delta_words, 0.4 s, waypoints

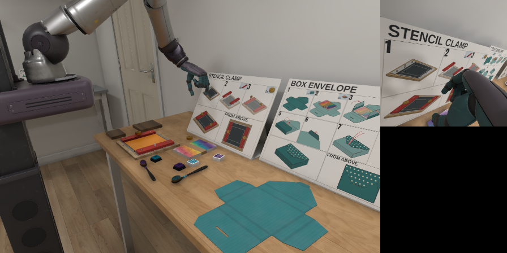R 22 217 1095, 1 100 0, 98 -1 -20, 27, tips 15 18 125, 15 76 126, 6 44 74, -10 40 66, -22 39 60. Base. Camera 419, -2 32 95, 100 8 0

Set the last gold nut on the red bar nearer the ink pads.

R right 0 open 1t501500500m500500500r500500500l500500500 B452500501
